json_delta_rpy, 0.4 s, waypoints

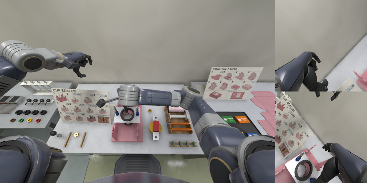R 394 84 1053, 2 0 -100, 94 34 2, 96, tips 15 -20 119, 21 114 119, 4 115 121, -12 115 117, -28 109 99. L 502 268 1197, 26 -7 -96, -93 25 -26, 41, tips 15 -9 117, 15 -85 118, 6 -43 74, -10 -40 66, -21 -39 59. Base. Head 0 52. Camera 109 2 1513, 61 0 -79, 0 -100 0

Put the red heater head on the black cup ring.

{"right": {"position": {"x": -8.5, "y": -28.7, "z": -1.1}, "rotation": {"roll": -0.1, "pitch": 0.1, "yaw": 8.0}, "thumb": {"thumb_x": 0.0, "thumb_y": 12.0, "thumb_z": 6.0}, "index": {"index_x": 0.0, "index_y": -11.0, "index_z": 6.0}, "middle": {"middle_x": 0.0, "middle_y": -13.0, "middle_z": 4.0}, "ring": {"ring_x": 0.0, "ring_y": -12.0, "ring_z": 4.0}, "little": {"little_x": 0.0, "little_y": -13.0, "little_z": 8.0}}, "left": {"position": {"x": 0.1, "y": 0.5, "z": 0.0}, "thumb": {"thumb_x": 1.0, "thumb_y": 1.3, "thumb_z": -0.9}, "index": {"index_x": 0.0, "index_y": -0.2, "index_z": 0.0}, "middle": {"middle_x": 0.0, "middle_y": -0.2, "middle_z": -0.3}, "ring": {"ring_x": -0.1, "ring_y": -0.2, "ring_z": -0.5}, "little": {"little_x": -0.1, "little_y": 0.7, "little_z": -0.6}}, "base": {"forward": 0.1, "left": -0.2, "turn_left": 0.0}, "head": {"pan": -0.2, "tilt": -0.1}}
